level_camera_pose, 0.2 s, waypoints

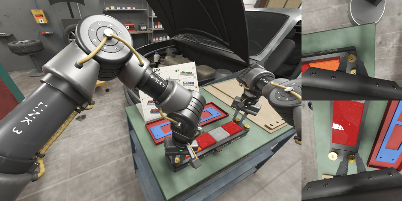R 475 491 499, 0 100 0, -74 0 67, 23. L 105 492 270, 0 100 0, -100 0 -5, 23. Base. Camera 555, 0 59 81, 100 0 0
R619623375500600500426500567023 L526623318500600500400500495023 B500500500

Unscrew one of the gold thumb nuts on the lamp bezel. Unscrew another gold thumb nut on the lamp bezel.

R619623375500600500406500533000 L526623317500600500410500457000
